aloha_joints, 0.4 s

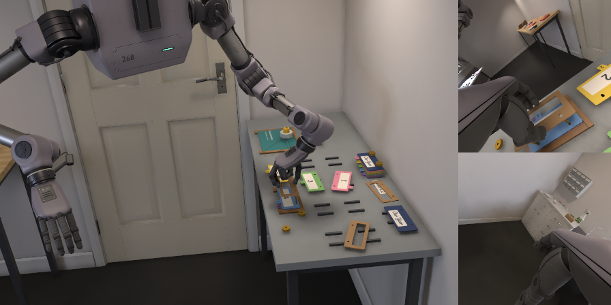R joints -49 58 135 5 -47 54, 304 -370 1028, 0 0 -100, 100 0 0, 96, tips 15 -12 123, 26 105 124, 5 106 125, -16 106 122, -40 102 103. L joints -15 32 102 65 -99 -112, 234 355 874, -1 0 -100, 48 88 -1, 42, tips 15 -20 124, 23 -75 125, 5 -77 125, -12 -42 56, -28 -39 51. Torso joints 707. Base. Camera 1374 -513 1709, -78 45 -45, 53 84 -8
[-0.270, 0.558, 1.774, 1.141, -1.730, -1.947, 0.43, 0.015, -0.020, 0.124, 0.023, -0.075, 0.125, 0.005, -0.077, 0.125, -0.012, -0.042, 0.056, -0.028, -0.039, 0.051, -0.851, 1.007, 2.350, 0.085, -0.821, 0.947, 1.00, 0.015, -0.012, 0.123, 0.026, 0.105, 0.124, 0.005, 0.106, 0.125, -0.016, 0.106, 0.122, -0.040, 0.102, 0.103, 0.707, 0.000, 0.000, 0.000]

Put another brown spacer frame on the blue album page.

[-0.253, 0.531, 1.722, 1.106, -1.725, -1.988, 0.28, 0.016, -0.033, 0.121, 0.023, -0.069, 0.124, 0.005, -0.070, 0.123, -0.012, -0.042, 0.057, -0.027, -0.039, 0.052, -0.852, 1.009, 2.350, 0.084, -0.820, 0.950, 1.00, 0.015, -0.012, 0.123, 0.026, 0.105, 0.124, 0.005, 0.106, 0.125, -0.016, 0.106, 0.122, -0.040, 0.102, 0.103, 0.707, 0.000, 0.000, 0.000]
